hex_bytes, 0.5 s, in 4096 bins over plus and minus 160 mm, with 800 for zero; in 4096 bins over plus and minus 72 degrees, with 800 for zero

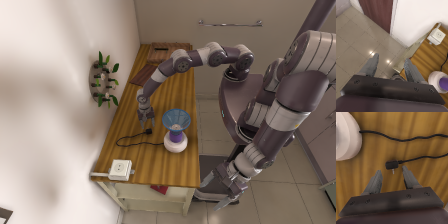R -138 832 630, 3 99 -14, -97 0 -25, 56. L 139 621 166, -52 82 -26, -44 1 90, 70. Base. Camera 897, -1 75 66, 100 1 0

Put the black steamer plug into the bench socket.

80B7FE9547FE7F9800677800800800800800800404800800800
